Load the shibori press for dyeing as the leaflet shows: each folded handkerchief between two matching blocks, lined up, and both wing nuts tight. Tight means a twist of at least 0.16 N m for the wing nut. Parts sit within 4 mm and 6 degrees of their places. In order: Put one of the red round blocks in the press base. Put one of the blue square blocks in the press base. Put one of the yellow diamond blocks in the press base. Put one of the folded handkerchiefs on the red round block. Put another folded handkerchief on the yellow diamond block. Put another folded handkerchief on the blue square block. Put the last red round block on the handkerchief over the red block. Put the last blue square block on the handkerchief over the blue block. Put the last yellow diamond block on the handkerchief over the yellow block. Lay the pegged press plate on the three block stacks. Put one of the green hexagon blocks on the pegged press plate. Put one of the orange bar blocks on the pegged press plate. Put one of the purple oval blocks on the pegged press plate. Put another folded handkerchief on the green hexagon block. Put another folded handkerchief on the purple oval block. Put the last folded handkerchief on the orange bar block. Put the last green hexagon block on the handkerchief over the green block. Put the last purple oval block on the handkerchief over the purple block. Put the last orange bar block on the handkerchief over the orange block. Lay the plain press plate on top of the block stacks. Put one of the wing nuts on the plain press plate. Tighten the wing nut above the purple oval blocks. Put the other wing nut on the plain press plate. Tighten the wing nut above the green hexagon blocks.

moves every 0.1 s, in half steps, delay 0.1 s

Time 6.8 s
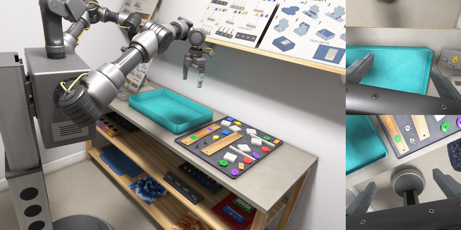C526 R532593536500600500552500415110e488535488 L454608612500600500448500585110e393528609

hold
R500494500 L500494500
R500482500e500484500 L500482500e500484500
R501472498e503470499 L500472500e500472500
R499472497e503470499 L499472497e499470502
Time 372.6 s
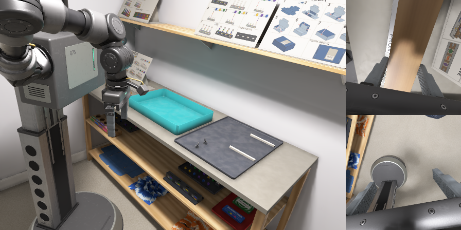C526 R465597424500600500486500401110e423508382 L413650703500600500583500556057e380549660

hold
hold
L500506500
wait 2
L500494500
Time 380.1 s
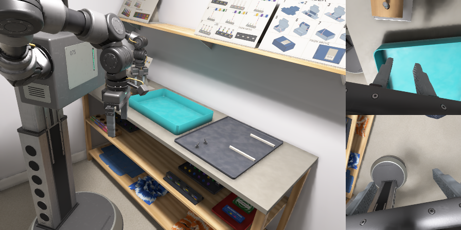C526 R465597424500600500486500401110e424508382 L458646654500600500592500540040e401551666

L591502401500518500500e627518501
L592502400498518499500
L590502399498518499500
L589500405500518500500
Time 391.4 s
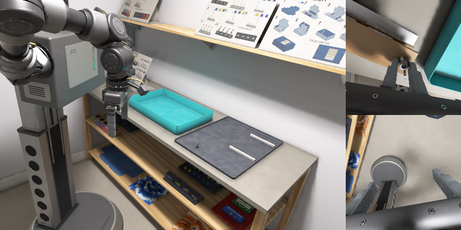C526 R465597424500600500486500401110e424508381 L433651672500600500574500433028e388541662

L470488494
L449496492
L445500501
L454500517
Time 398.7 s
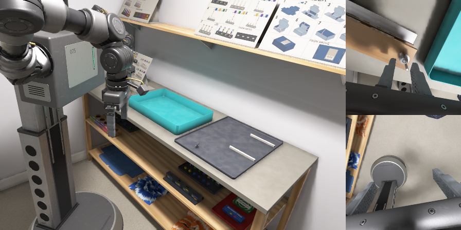C526 R465597424500600500486500401110e424508381 L433648672500600500575500434026e387539661

L502526501500488500485
L499514502
L500504500500500500500
hold
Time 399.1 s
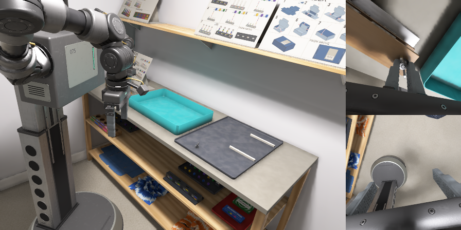C526 R465597424500600500486500401110e424508381 L433652672500600500584500445015e388543662

L500504500500506500500
L500504500500538500500
L500504500500572500500e506494500
L500504500500592500500
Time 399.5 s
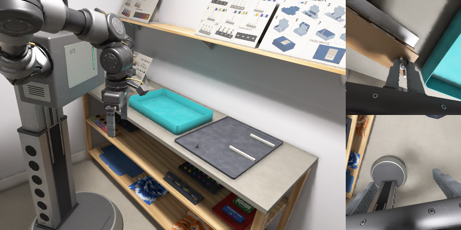C526 R465597424500600500486500401110e424508381 L433652672500600500578500437014e388542662

L500504500500594500500
L499504502500594500500
L499504502499594502500e514488502
L499504502499594502500
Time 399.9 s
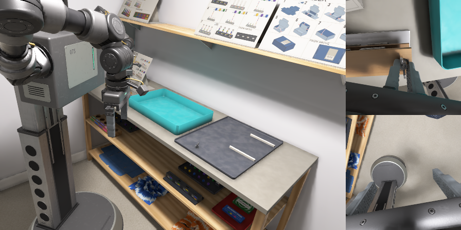C526 R465597424500600500486500401110e424508381 L433652672501600500522500402014e391539662

L499504502500592500500
L499504502500580500500
L499504502500570500500e506496500
L499504502500564500500
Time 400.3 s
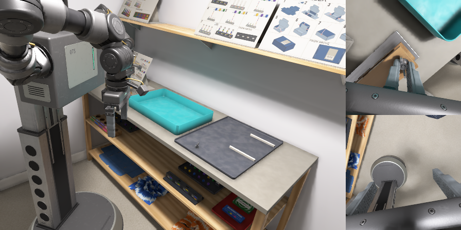C526 R465597424500600500486500401110e424508381 L433653672500600500460500409015e394536662

L499504502500558500500
L499504502500538500500
hold
hold
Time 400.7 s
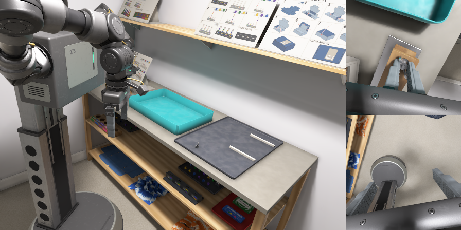C526 R465597424500600500486500401110e424508381 L433653672500600500429500429015e395535662

hold
L499504502502518501500
L499504502502532501500
L499504502500526500505
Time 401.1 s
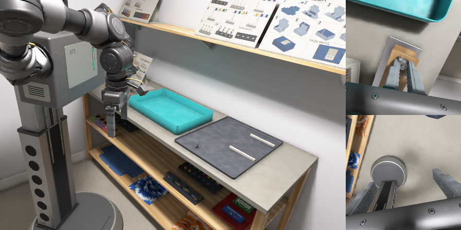C526 R465597424500600500486500401110e424508381 L433653672500600500426500433015e395535662

hold
hold
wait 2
L499502502500510500515
hold
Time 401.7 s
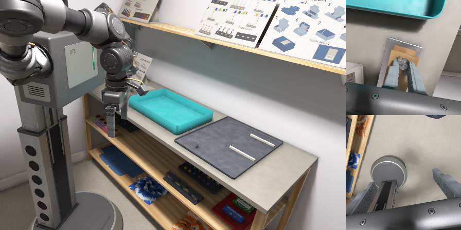C526 R465597424500600500486500401110e424508381 L433653672500600500421500439017e396534662

hold
hold
hold
hold
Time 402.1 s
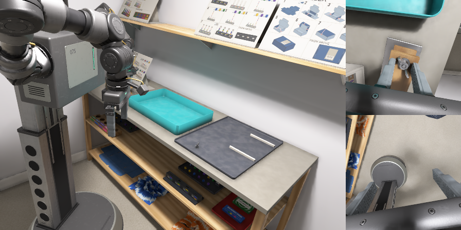C526 R465597424500600500486500401110e424508381 L433653673500600500419500441032e396534662

L501488498
L501470498
L509458489
L524456469e497478492
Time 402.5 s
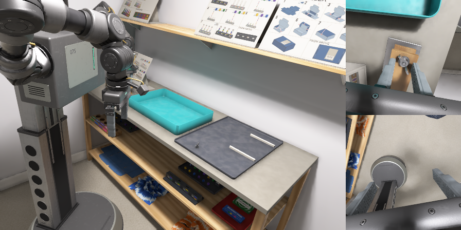C526 R465597424500600500486500401110e424508381 L434649672500600500419500442032e395532661

L545468443500496500508e515492500
L566488419500490500500e543510511
L581504406499484502500e570524520
L585506401499478502500e581536523
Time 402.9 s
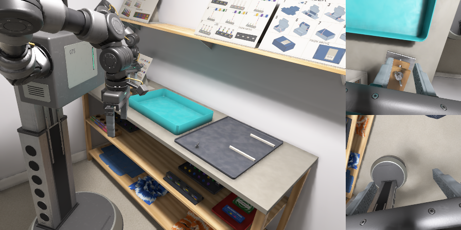C526 R465597424500600500486500401110e424508381 L444643658500600500422500438040e399530661

L583504400500472500500e587546519
L584502398500470500500e597554517
L582500398500466500500e606568512
L581500399500464500500
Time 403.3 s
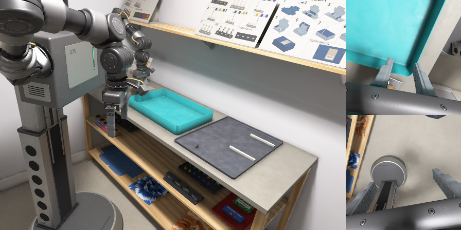C526 R465597424500600500486500401110e424508381 L462644637500600500435500424040e418539665

L571500413500468500500
L548502442500476500500
L531500463500484500500
L524500469500486500500
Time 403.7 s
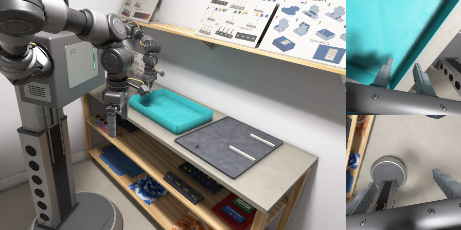C526 R466597424500600500486500401110e424508381 L475644621500600500453500412040e438554665

L524500469500488500500
L525502467500488500500
L526502470500488500500
Re498500499 L519502475500490500500e531512487
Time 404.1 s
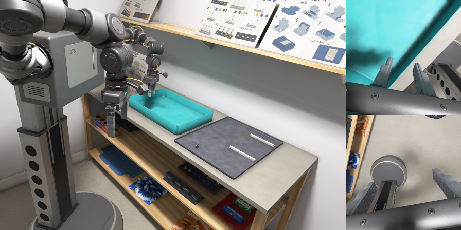C526 R465597424500600500486500401110e424508381 L480644614500600500461500408040e447561662

L514498482500492500500e527500492
L516496483501492498500e528494490
L516498483500492500500e528496490
L513500484500494500500e524500490
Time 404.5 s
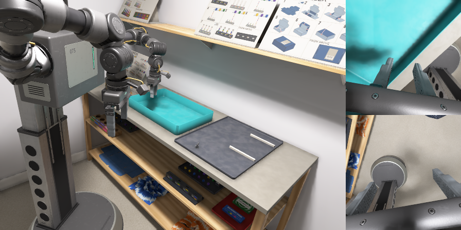C526 R465596424500600500486500401110e424507381 L484644610500600500467500406040e453563660

L513500484500494500500e523500492
L511500485500494500500
L512498486500492500500
L513498484500492500500
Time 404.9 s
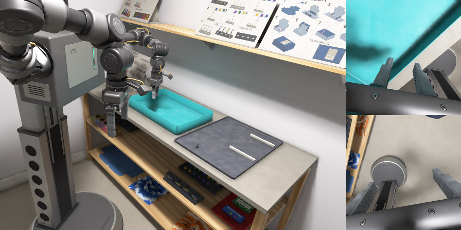C526 R465597424500600500486500401110e424508381 L486644607500600500471500404040e457563658

L513500484500494500500
L513500484500494500500
L513500484500494500500
L525500467500486500500e542494477
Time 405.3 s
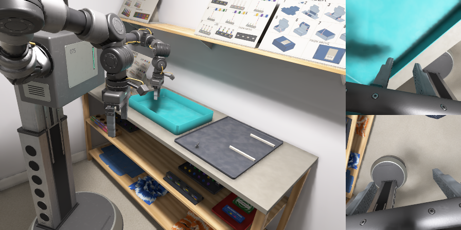C526 R465597424500600500486500401110e424508381 L489644604500600500476500403040e462563655

L552500433500472500500e583478448
Re500502500 L575500408500462500500e608462417
L584500397500458500500e610446403
L586498397500456500500e601444388
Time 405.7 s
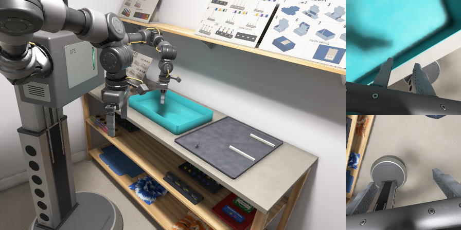C526 R465596424500600500486500401110e424508381 L501645589499600500498500400040e477559645

L583498400501456498500e586462388
L580502401501458498500e574488390
L579512403500462500500e564506394
L579530403498464499500e555520393
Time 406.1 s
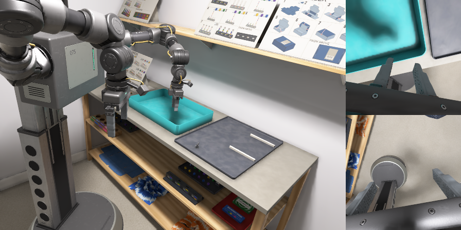C526 R465596424500600500486500401110e424508381 L519645567500600500529501404040e496551621

L575552408498464499500
L569566414501466498500
L566574419501470498500
L564568419499474497500
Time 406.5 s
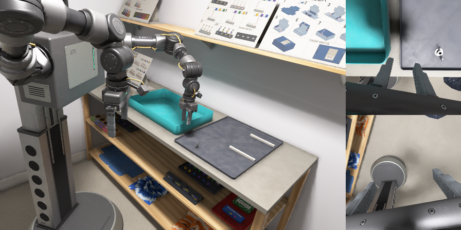C526 R465597424500600500486500401110e424508381 L534656548499600501553501415040e506558597

L564554420499478497500
L558536429499484497500
L544520447
L526508468
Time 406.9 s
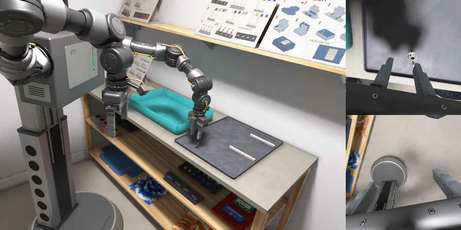C526 R465597424500600500486500401110e424508381 L547666532500600500564500424040e509569574

L512502488500500500500
hold
hold
hold
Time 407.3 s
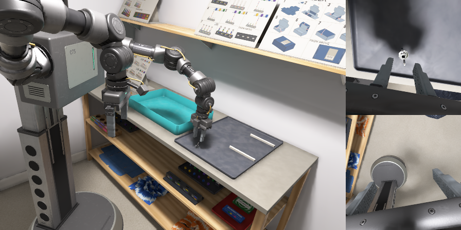C526 R465597424500600500486500401110e424508381 L550667529500600500565500424040e509570566

hold
L500516500500500500487
L500532500
L500544500
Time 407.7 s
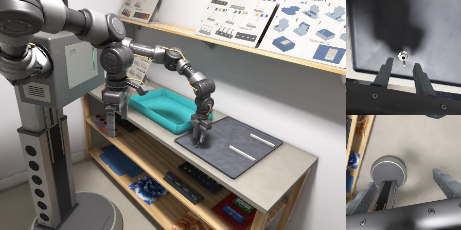C526 R465597424500600500486500401110e424508381 L550669529500600500565500424040e509571566

L500546500
L500538500
L500524500
L500510500
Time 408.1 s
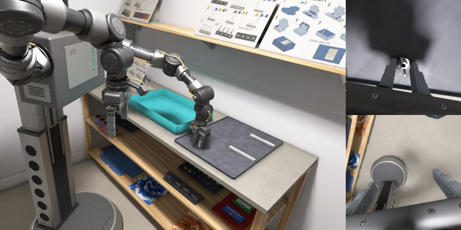C526 R465597424500600500486500401110e424508381 L550677529499600500565500424027e508578563

L498504499
hold
L500500500500502500482
hold
hold
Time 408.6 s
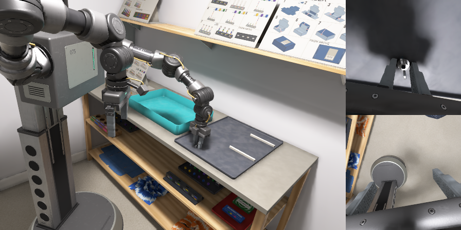C526 R465597424500600500486500401110e424508381 L550678529500600500564500423027e507579562

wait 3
L500500500500500500494
hold
hold
L500480500
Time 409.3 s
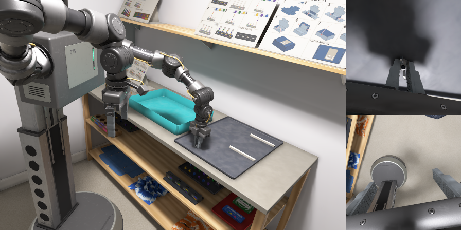C526 R465597424500600500486500401110e424508381 L550678529500600500564500423014e507579562

L498460504
L492446520
L481446540500498500500e507450570
L472456566500488500500
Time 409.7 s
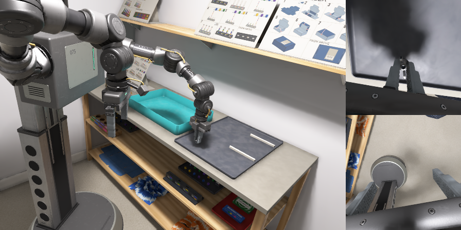C526 R465597424500600500486500401110e424508381 L549670531500600500564500423014e509574567

L464464587499476502500
L460456596499464502500
L461436599499456502500
Re498500499 L462426597500448500500e471450611
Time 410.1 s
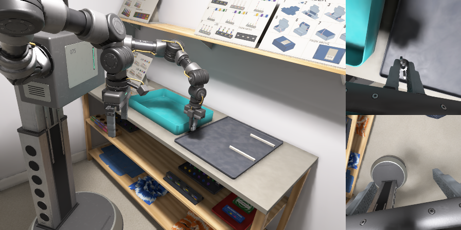C526 R465597424500600500486500401110e424508381 L541660550500600500578500438014e508566590

L460428596502442501500e466444603
L457440599501436503500e458446595
L455454609499432502500e448454599
L452476614499430502500
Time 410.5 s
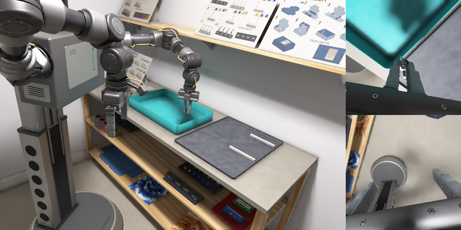C526 R465597424500600500486500401110e424508381 L533646570501600500597499477014e501555613

L453490619499430502500
L453498619499430502500
L451500618501430503500
L449500617502434501500
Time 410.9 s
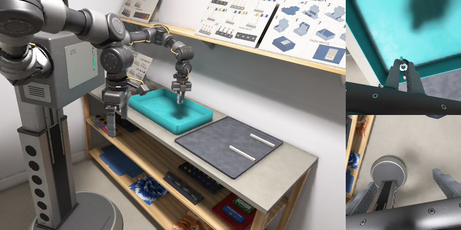C526 R465597424500600500486500401110e424508381 L523644596500600499596500528014e486554635

L451500618502438501500e415510573
L451500616500442500500
L453498617500446500500
L451496618500452500500
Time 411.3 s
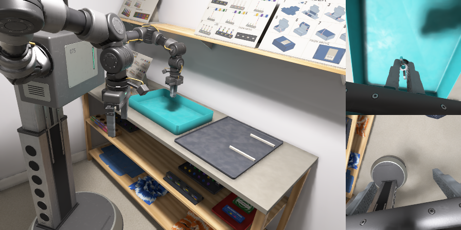C526 R465597424500600500486500401110e424508381 L513644621500600500574500567014e468557651

L454494611500460500500
L467494579502478501500
L481494546502492501500
L490496528
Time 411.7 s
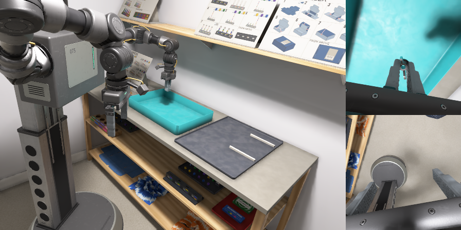C526 R465596424500600500486500401110e424508381 L504643641500600499556500583014e451560661

L491496527
L488496528
L488496528
L488496530
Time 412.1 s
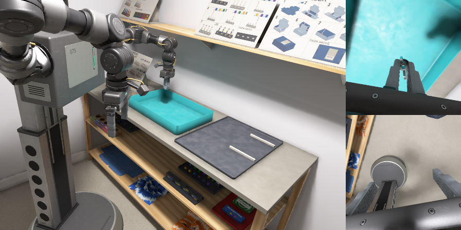C526 R465597424500600500486500401110e424508381 L502643647500600500556500583014e447561662

L486494533
Re499500502 L486494533e480494507
L492496518
hold
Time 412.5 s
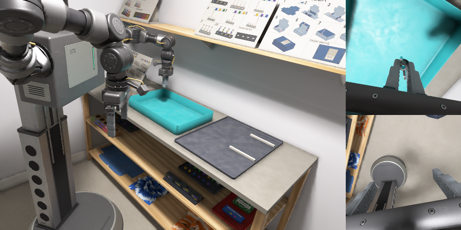C526 R465597424500600500486500401110e424508381 L500642653500600500556500583014e443561664

L499498502
hold
hold
B500500502
B501500509
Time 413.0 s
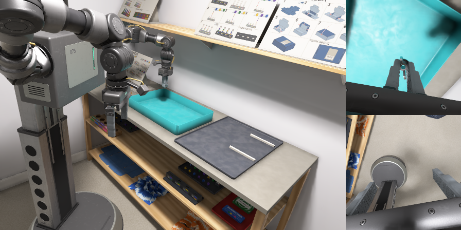C526 R465597424500600500486500401110e424508381 L499641654500600500556500583014e442561664

B504500522
L499500502500498500500 B506500537
R503500503 L500502504 B508500548
B510501558
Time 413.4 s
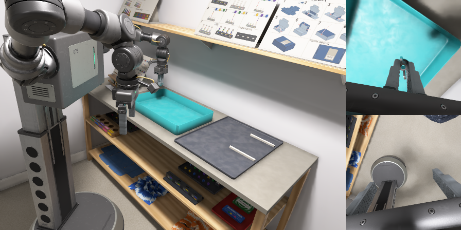C526 R474597431500600500495500400110e434508384 L489641662500600500549500587014e434561667

R501500503 B511501565
R502500501 L497500501 B512501571
B512501573
B512501574
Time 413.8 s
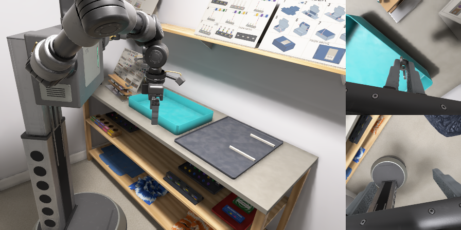C526 R494597451500600500515500401110e463508396 L462641681500600500530500595014e408561674

B511501570
B510501564
B509501558
B507501546
